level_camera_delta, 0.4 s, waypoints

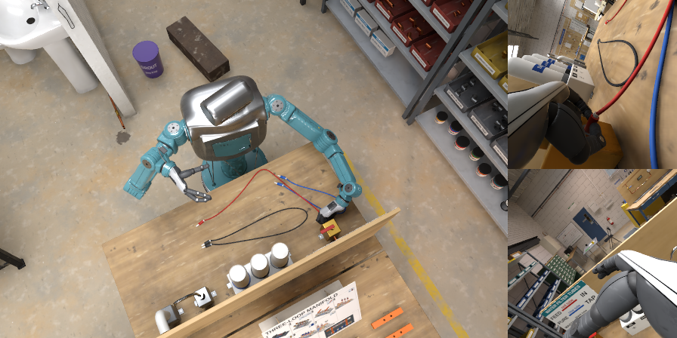R -215 1328 492, 99 10 9, 8 9 -99, 96, tips 15 -12 123, 21 106 124, 4 106 125. L 275 1852 468, -6 88 -46, 90 26 36, 0, tips 19 -35 105, 18 -57 108, 6 -45 63. Base. Camera 1897, -3 93 38, 100 3 0

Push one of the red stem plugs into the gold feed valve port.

R500500501 L499494501500500500502t500502500i500499500m500500500 B500500500
